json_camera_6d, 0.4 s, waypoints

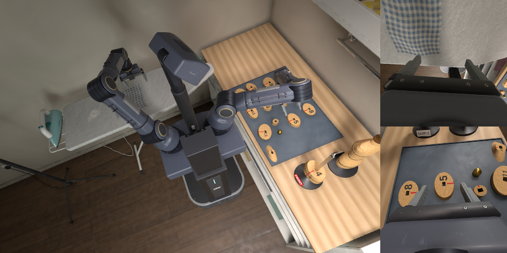R 610 -93 1280, 38 90 19, -92 39 -1, 81. L -324 -266 1302, 19 45 87, 93 -36 -1, 110. Base. Camera 1260, -19 -45 -87
{"right": {"position": [0.610, -0.093, 1.280], "rotation": [0.085, 0.172, -0.981, -0.920, 0.393, -0.011], "gripper": 0.081}, "left": {"position": [-0.324, -0.266, 1.302], "rotation": [-0.311, -0.817, 0.486, 0.932, -0.362, -0.012], "gripper": 0.110}, "base": [0.000, 0.000, 0.000]}

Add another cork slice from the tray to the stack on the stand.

{"right": {"position": [0.630, -0.046, 1.302], "rotation": [0.098, 0.165, -0.981, -0.912, 0.410, -0.022], "gripper": 0.081}, "left": {"position": [-0.324, -0.266, 1.302], "rotation": [-0.311, -0.817, 0.485, 0.932, -0.362, -0.013], "gripper": 0.110}, "base": [0.000, 0.000, 0.000]}
